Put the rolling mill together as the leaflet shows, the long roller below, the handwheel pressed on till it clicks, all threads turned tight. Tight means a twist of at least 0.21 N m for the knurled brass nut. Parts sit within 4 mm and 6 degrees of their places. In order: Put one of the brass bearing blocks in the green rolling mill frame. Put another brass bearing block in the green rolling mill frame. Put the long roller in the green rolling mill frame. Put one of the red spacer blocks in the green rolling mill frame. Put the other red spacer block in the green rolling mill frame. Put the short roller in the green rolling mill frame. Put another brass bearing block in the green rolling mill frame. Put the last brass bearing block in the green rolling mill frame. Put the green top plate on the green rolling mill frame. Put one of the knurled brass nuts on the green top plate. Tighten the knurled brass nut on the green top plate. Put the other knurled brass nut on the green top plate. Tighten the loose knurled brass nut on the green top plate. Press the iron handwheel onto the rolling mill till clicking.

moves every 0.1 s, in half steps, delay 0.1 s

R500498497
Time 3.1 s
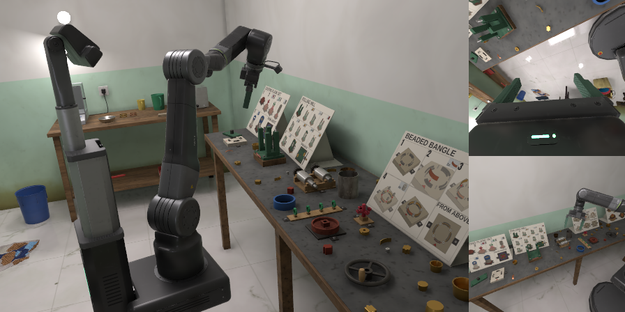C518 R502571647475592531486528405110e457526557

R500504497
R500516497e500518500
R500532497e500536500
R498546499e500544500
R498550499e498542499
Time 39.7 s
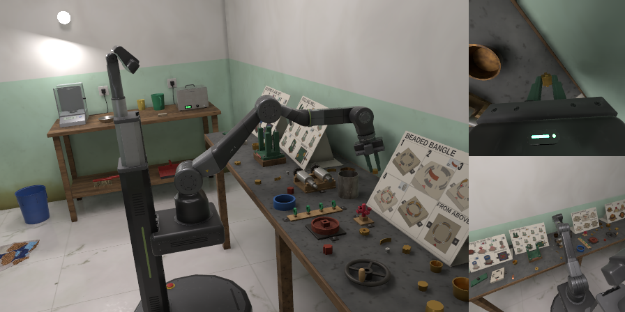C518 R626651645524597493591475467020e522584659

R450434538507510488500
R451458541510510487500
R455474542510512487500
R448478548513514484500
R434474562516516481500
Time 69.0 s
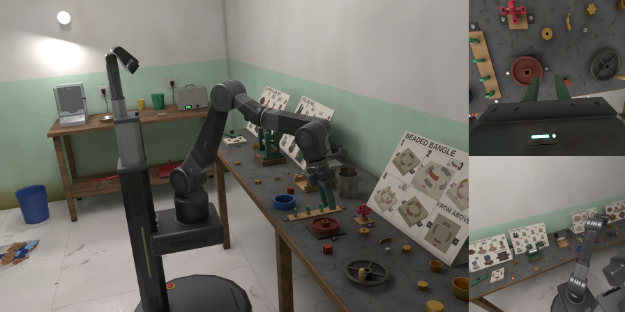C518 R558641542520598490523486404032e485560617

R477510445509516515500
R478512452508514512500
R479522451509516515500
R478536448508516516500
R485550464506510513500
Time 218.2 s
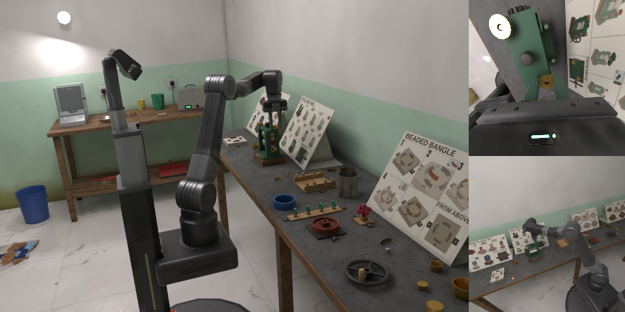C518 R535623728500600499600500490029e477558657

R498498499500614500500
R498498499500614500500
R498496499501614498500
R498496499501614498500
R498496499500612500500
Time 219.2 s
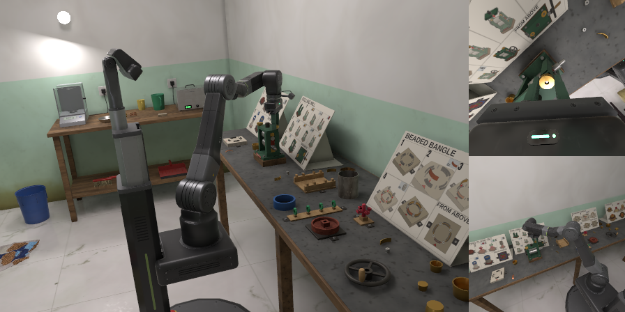C518 R535623728500600500442500419029e477558657

R499496497500614500500
R499496497500614500500
R499496497500614500500
R499496497500606500510
R499496497500566500506
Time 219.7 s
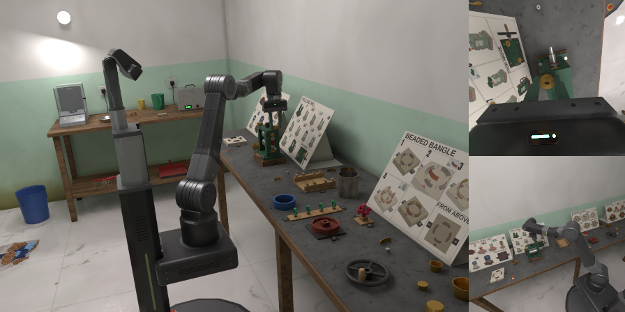C518 R535623728500600500400500499029e477558657

R499496497500524500500
hold
hold
hold
R497500496500492500500
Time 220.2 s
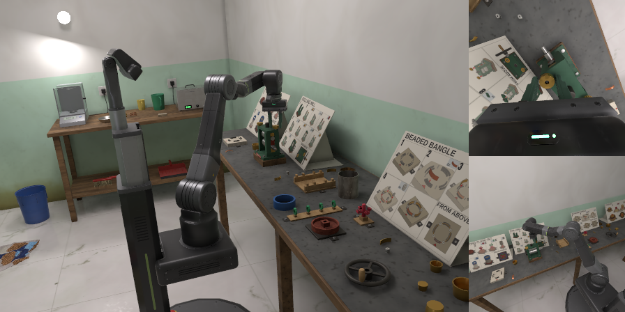C518 R535623728500600500404500528035e477558657

R497498496500454500500
R498498499500412500500
R498498499500392500500
R499498497500388500500
R499498497500386500500
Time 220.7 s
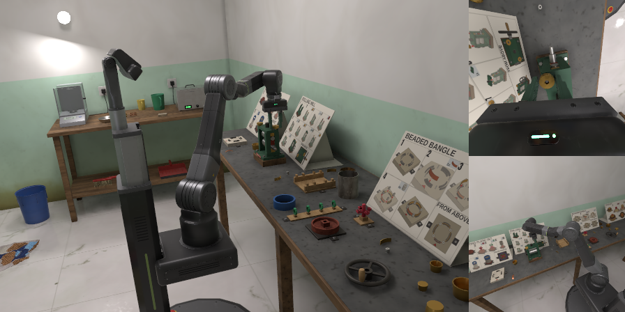C518 R535623728500600499406500465035e477558657

R499498497502386501500
R499498497502388501500
R499498497500388500500
R499498497500386500500
R498498499500386500500
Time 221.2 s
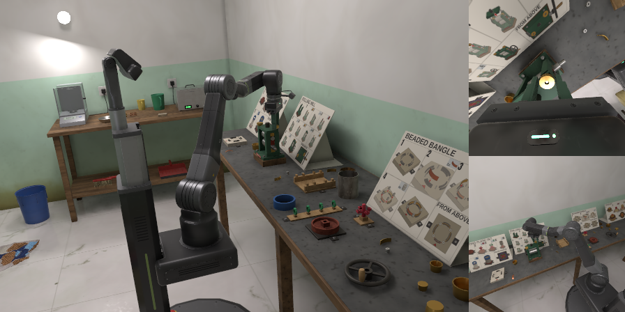C518 R535623728500600500472500404035e477558657

R499498497500388500500
R497498496500388500500
R497498496500388500500
R499498497500386500500
R499498497500386500500
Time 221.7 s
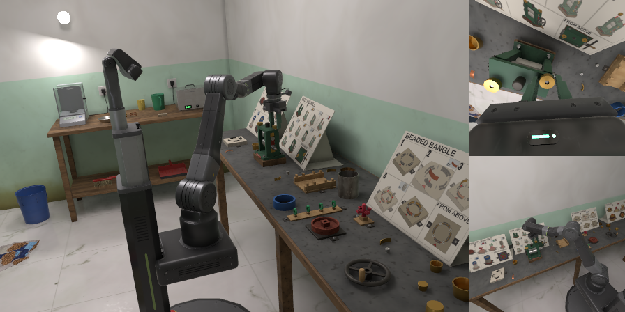C518 R535623728500600500576500435035e477558657

R499498497500388500500
R499498497500388500500
R498498499500386500500
R498498499500386500500
R499498497500388500500
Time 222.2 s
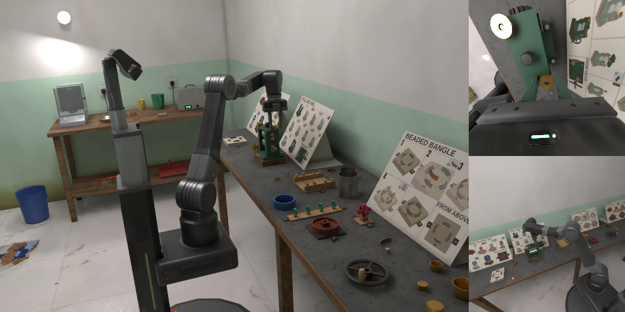C518 R535623729500600500594500534035e477558657

R499498497500388500500
R499498497502386501500
R497498496502386501500
R497498496500388500500
R499498497500388500500
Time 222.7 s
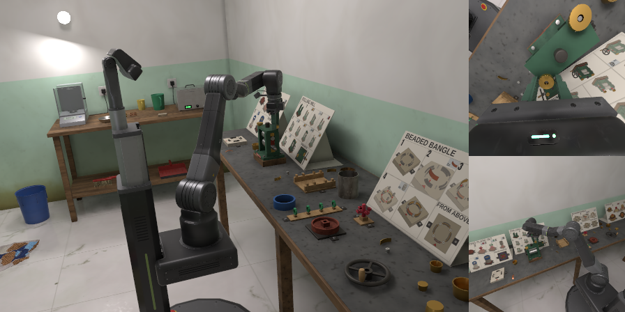C518 R535623728500600500528500596035e477558657

R499498497500388500500
R499498497500386500500
R499498497500394500500
R499498497502434501500
R499498497502476501500
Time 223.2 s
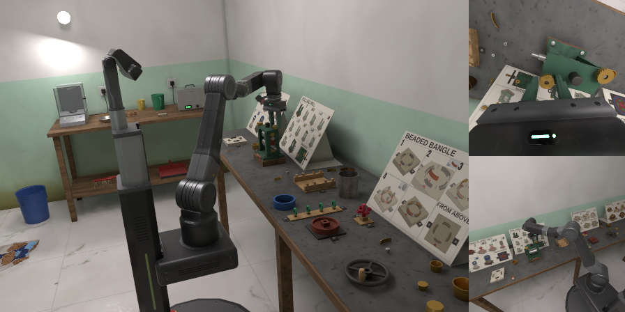C518 R535623728500600499428500570035e477558657

hold
R498498499501500498488
hold
hold
hold
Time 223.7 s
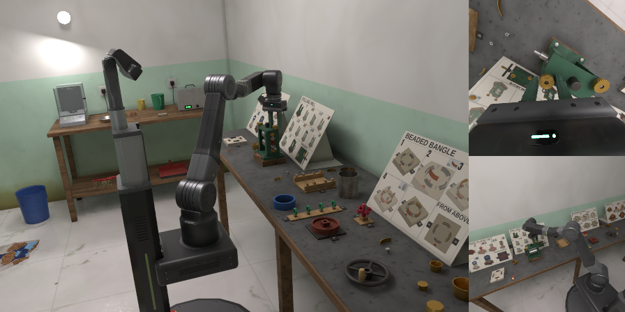C518 R535623728500600500425500566035e476558657

hold
hold
hold
R499498497500500500493
R499498497500500500504
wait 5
R498498499500546500500
R498498499500592500500
R498498499500612500500
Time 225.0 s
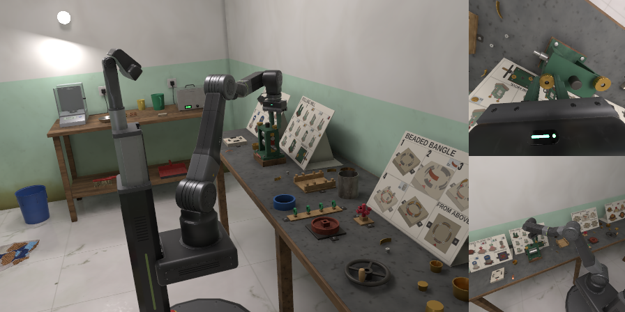C518 R535623728500600500442500581028e477558657

R498498499500614500500
R498498499500614500500
R498498499500614500500
R498498499500614500500
R498496499500614500500
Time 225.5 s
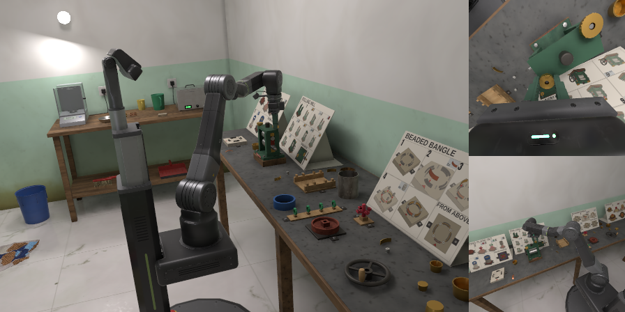C518 R535623728500600500531500595028e477558657

R498496499500614500500
R498496499500614500500
R498496499500614500500
R498496499500614500500
R498496499500614500500
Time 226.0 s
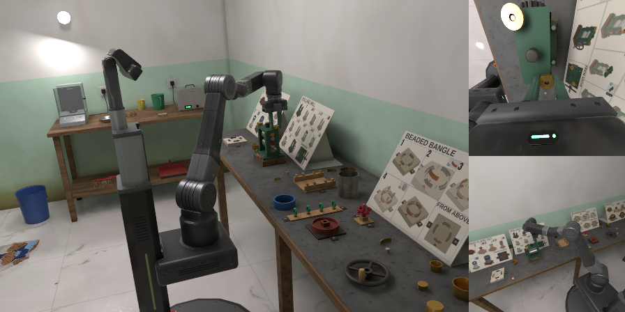C518 R535623728500600500599500511028e477558657

R498496499500614500500
R498496499500614500500
R498496499500614500500
R498496499501614498500
R498496499501614498500
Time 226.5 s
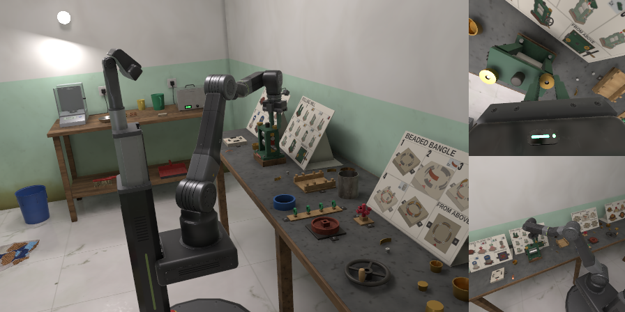C518 R535623728500600500559500419028e477558657

R498496499500614500500
R498496499500614500500
R498496499500614500500
R499496497500614500500
R499496497500614500500
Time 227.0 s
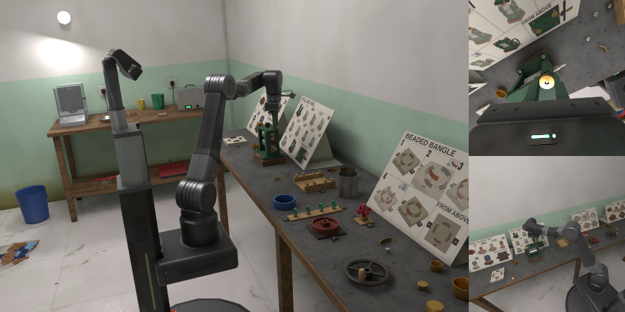C518 R535623728500600500460500408028e477558657

R499496497500612500500
R499496497500612500500
R499496497500614500500
R499496497500614500500
R499496497500606500510
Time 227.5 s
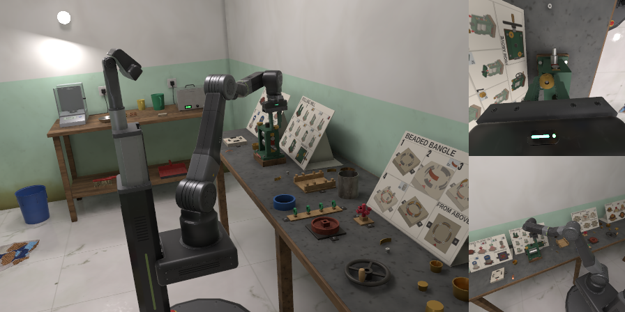C518 R535623728500600500401500488028e477558657

R499496497500566500507
R499496497500524500500
hold
hold
hold
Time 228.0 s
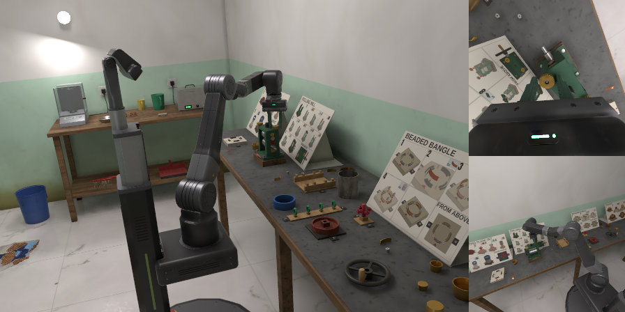C518 R535623728500600500404500528036e477558657

R498498499500494500500
R498498499500458500500
R497498496500418500500
R497498496500400500500
R499498497500396500500
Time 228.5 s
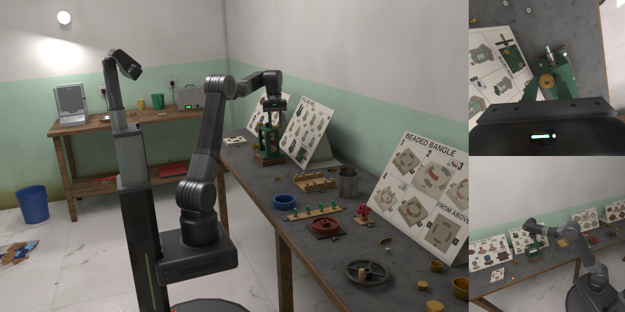C518 R535623728500600500401500489035e477558657

R499498497500396500500
R499498497500396500500
R499498497500396500500
R498498499500396500500
R499498497500396500500
